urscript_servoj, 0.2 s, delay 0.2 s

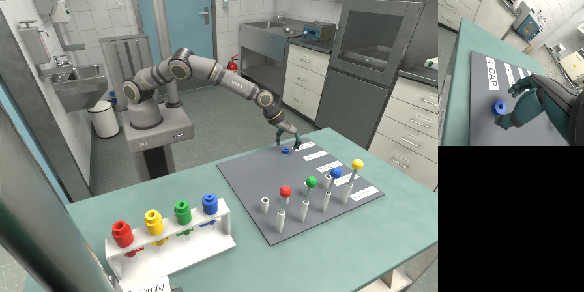R joints -38 56 21 66 -41 27 32, 457 483 47, 0 0 -100, 72 69 0, 52, tips 12 7 104, 18 71 105, 4 72 105. Torso joints 572. Base. Camera 1063 -58 595, -76 31 -58, 40 92 -3
servoj([-0.6672, 0.9750, 0.3672, 1.1481, -0.7097, 0.4754, 0.5569])
rq_move(92)
set_thumb([0.012, 0.007, 0.104])
set_index([0.018, 0.071, 0.105])
set_middle([0.004, 0.072, 0.105])
set_torso([0.572])
set_base([0.000, 0.000, 0.0000])

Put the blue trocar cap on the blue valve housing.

servoj([-0.6873, 1.0128, 0.3335, 1.1500, -0.7257, 0.4300, 0.5880])
rq_move(164)
set_thumb([0.012, 0.020, 0.104])
set_index([0.018, 0.059, 0.105])
set_middle([0.004, 0.059, 0.105])
set_base([0.000, 0.000, -0.0001])
